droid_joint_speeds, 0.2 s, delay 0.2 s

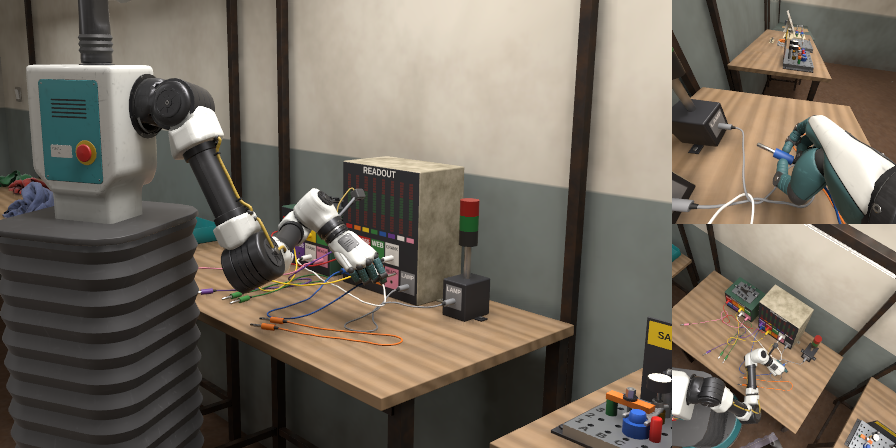R joints -13 30 112 -16 -108 143, 286 -508 947, 37 -32 -87, -67 -74 0, 2, tips 18 34 106, 19 58 107, 6 46 63, -10 43 56, -22 42 51. Torso joints 457. Base. Camera -1289 -1011 1435, 91 35 -21, 36 -93 0

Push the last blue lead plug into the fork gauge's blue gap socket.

[-0.03, 0.03, 0.01, 0.04, 0.01, 0.04, 1.00, 0.000, 0.000, 0.000, 0.000, 0.000, 0.000, 0.000, 0.000, 0.000, 0.000, 0.000, 0.000, 0.000, 0.000, 0.000, 0.000, 0.107, 0.249, 0.19]
